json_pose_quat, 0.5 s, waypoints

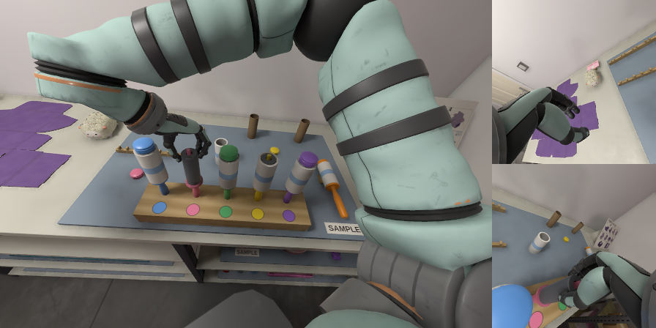R 452 -83 1040, -2 1 -100, 9 -100 -1, 29, tips 14 18 104, 18 59 105, 3 61 106. L 616 274 1097, 2 0 -100, -100 1 -2, 27, tips 13 -19 104, 18 -59 105, 3 -59 105. Base. Head -29 37. Camera 172 -41 1305, 56 -39 -73, -48 -87 10
{"right": {"position": [0.452, -0.083, 1.040], "rotation": [0.003, -0.999, -0.043, 0.008], "gripper": 0.029, "thumb": [0.014, 0.018, 0.104], "index": [0.018, 0.059, 0.105], "middle": [0.003, 0.061, 0.106]}, "left": {"position": [0.616, 0.274, 1.097], "rotation": [0.008, -0.702, 0.712, -0.007], "gripper": 0.027, "thumb": [0.013, -0.019, 0.104], "index": [0.018, -0.059, 0.105], "middle": [0.003, -0.059, 0.105]}, "base": [0.000, 0.000, 0.000], "head": [-0.515, 0.646]}

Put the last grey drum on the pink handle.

{"right": {"position": [0.458, -0.088, 1.067], "rotation": [0.003, -0.999, -0.032, 0.008], "gripper": 0.042, "thumb": [0.013, 0.013, 0.104], "index": [0.018, 0.065, 0.105], "middle": [0.003, 0.067, 0.106]}, "left": {"position": [0.615, 0.274, 1.097], "gripper": 0.028, "index": [0.018, -0.060, 0.105]}}
